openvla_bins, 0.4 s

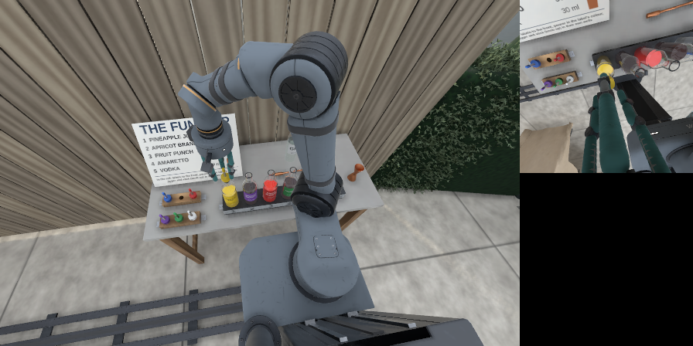R -124 -1 669, -1 54 84, 78 -52 34, 46. Camera 839, 0 -54 -84

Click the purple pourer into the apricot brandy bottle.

81 161 123 128 131 134 92
